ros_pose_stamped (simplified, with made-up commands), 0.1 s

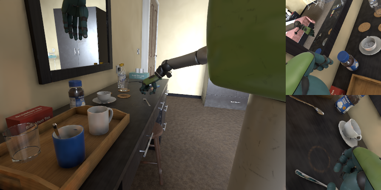R 731 -160 59, 19 -1 -98, 29 96 4, 12, tips 17 28 107, 18 67 108, 6 44 74, -10 40 66, -21 39 60. L 577 231 378, 0 0 -100, -100 -7 0, 96, tips 15 12 123, 21 -106 124, 4 -106 125, -13 -107 122, -28 -104 102. Camera -56 310 324, 84 -46 -28, -48 -88 3
right_pose: {position: {x: 0.7312, y: -0.1600, z: 0.0586}, orientation: {x: 0.148, y: 0.984, z: 0.008, w: 0.094}}
right_gripper: {position: 0.0123}
right_thumb: {thumb_x: 0.0173, thumb_y: 0.0278, thumb_z: 0.1066}
right_index: {index_x: 0.0177, index_y: 0.0665, index_z: 0.1076}
right_middle: {middle_x: 0.0063, middle_y: 0.0438, middle_z: 0.0741}
right_ring: {ring_x: -0.0096, ring_y: 0.0403, ring_z: 0.0658}
right_little: {little_x: -0.0213, little_y: 0.0387, little_z: 0.0597}
left_pose: {position: {x: 0.5773, y: 0.2308, z: 0.3779}, orientation: {x: 0.733, y: -0.680, z: 0.000, w: 0.000}}
left_gripper: {position: 0.0960}
left_thumb: {thumb_x: 0.0150, thumb_y: 0.0119, thumb_z: 0.1231}
left_index: {index_x: 0.0211, index_y: -0.1056, index_z: 0.1242}
left_middle: {middle_x: 0.0040, middle_y: -0.1062, middle_z: 0.1253}
left_ring: {ring_x: -0.0126, ring_y: -0.1069, ring_z: 0.1215}
left_little: {little_x: -0.0281, little_y: -0.1044, little_z: 0.1022}

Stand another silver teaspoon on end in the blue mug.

right_pose: {position: {x: 0.7171, y: -0.1559, z: 0.0385}, orientation: {x: 0.161, y: 0.984, z: 0.007, w: 0.081}}
right_thumb: {thumb_x: 0.0172, thumb_y: 0.0277, thumb_z: 0.1066}
right_index: {index_x: 0.0168, index_y: 0.0662, index_z: 0.1084}
right_middle: {middle_x: 0.0063, middle_y: 0.0438, middle_z: 0.0742}
right_ring: {ring_x: -0.0096, ring_y: 0.0403, ring_z: 0.0652}
right_little: {little_x: -0.0212, little_y: 0.0387, little_z: 0.0597}
left_pose: {position: {x: 0.5772, y: 0.2307, z: 0.3778}, orientation: {x: 0.733, y: -0.680, z: 0.000, w: 0.001}}
